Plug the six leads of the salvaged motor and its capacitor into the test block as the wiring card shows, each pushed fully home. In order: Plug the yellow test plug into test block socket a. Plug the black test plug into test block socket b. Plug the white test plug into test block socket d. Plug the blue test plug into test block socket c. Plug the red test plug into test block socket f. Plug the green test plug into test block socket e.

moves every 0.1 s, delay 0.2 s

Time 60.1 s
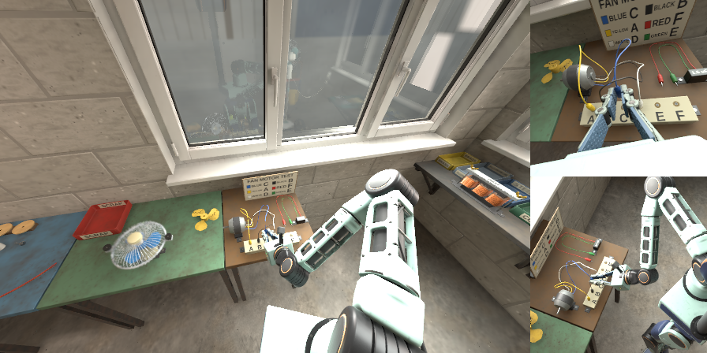C544 R499684348469556577592498538012e582590327

R501501499502500500500
hold
hold
hold
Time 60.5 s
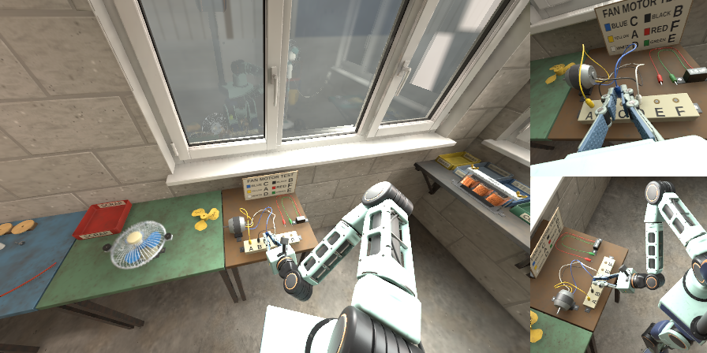C544 R500685346468548582592497538012e583598326

hold
R500503498501499501500
R500505497503499502500
R501506497504499502500
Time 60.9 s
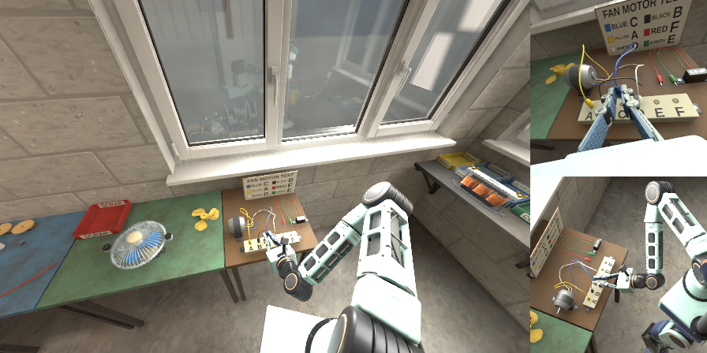C544 R500685346467547582592497539012e583598326

R500507498503499502500
R500506498
R500505500
R500505500
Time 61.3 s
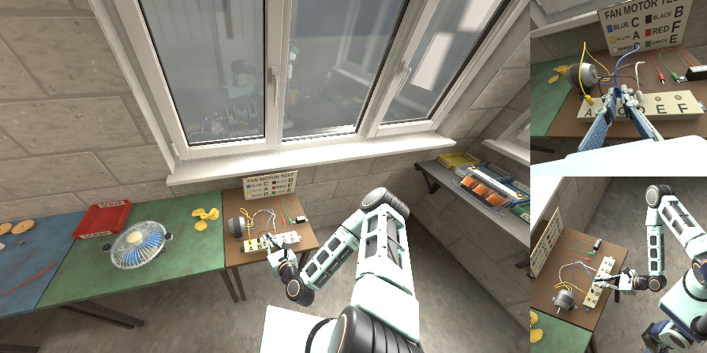C544 R500688345465543583592498540012e583603326

R500505500
R501504500
R501506500499500499500
R500505500
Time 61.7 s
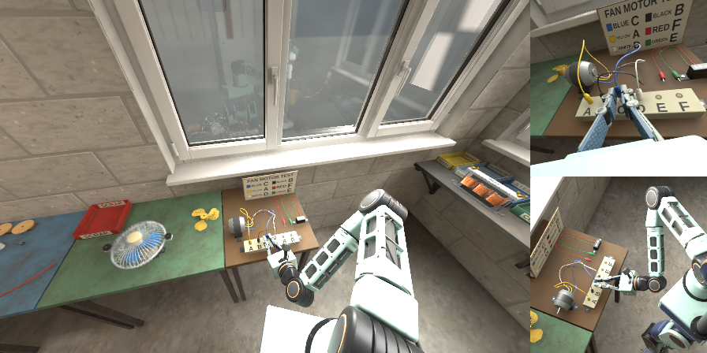C544 R500689345464542584592499540012e582605326

hold
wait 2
R500504500498500500500
R500507499
R500508499
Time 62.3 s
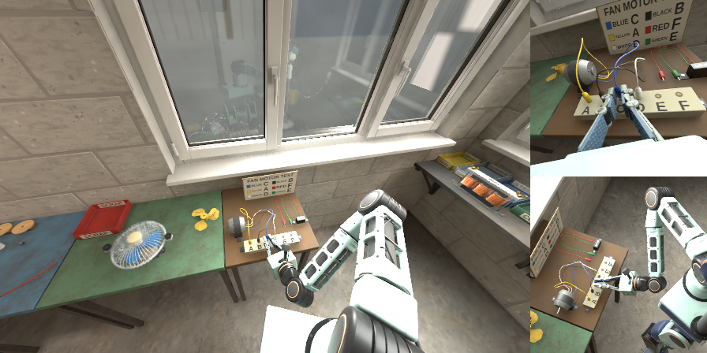C544 R500690345465543583592498540012e582605326

R500508499498500499500
R500509499
R500511499
R500512499
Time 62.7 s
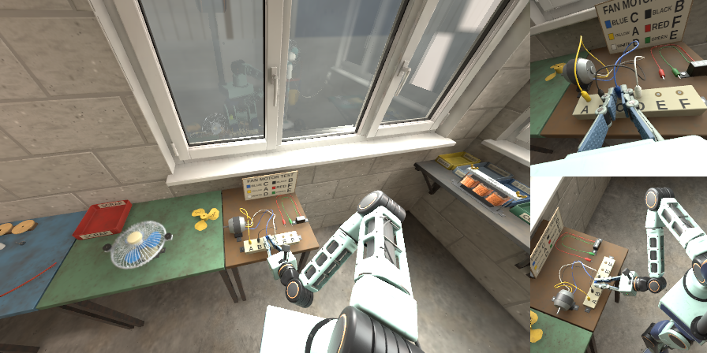C544 R500692345465543583592498539012e582606326

R500511499496500499500
hold
hold
R500504500498499499500
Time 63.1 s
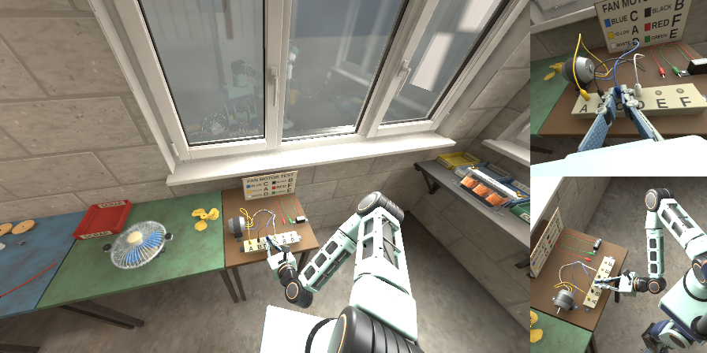C544 R500693345465543584592498539012e581607326

R500500500500499500500
R500499500
hold
hold
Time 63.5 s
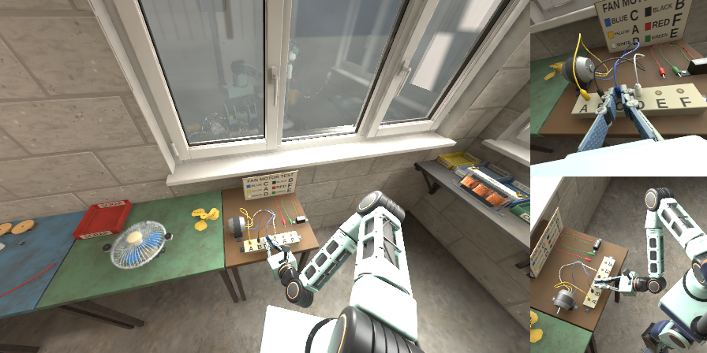C544 R501693345465543583592499540012e582607326

R499499500500500500511
hold
hold
R501500500
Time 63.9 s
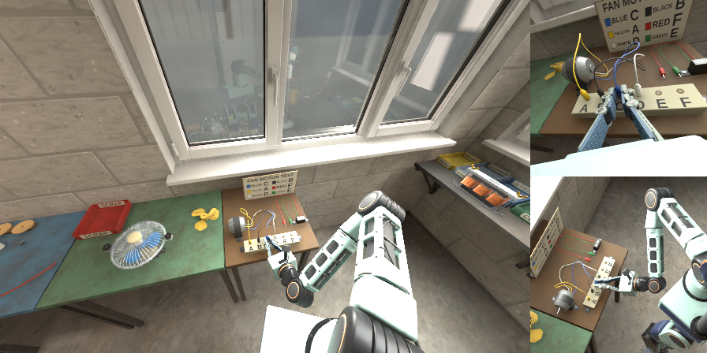C544 R501693345465543583592499540012e582607326

hold
hold
hold
R507491491
